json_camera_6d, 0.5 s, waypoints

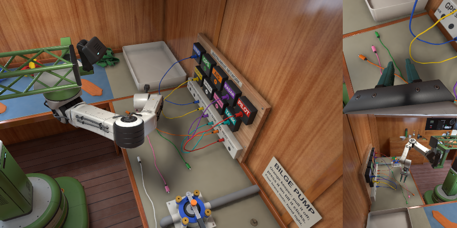R -114 -38 1342, 11 10 99, 98 -15 -9, 33. Base. Camera 1865, 5 -70 -71
{"arm": {"position": [-0.114, -0.038, 1.342], "rotation": [-0.143, -0.984, 0.110, 0.984, -0.153, -0.091], "gripper": 0.033}, "base": [0.000, 0.000, 0.000]}

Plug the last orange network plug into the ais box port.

{"arm": {"position": [-0.222, -0.070, 1.382], "rotation": [-0.385, -0.915, -0.123, 0.827, -0.401, 0.393], "gripper": 0.033}, "base": [0.000, 0.000, 0.000]}
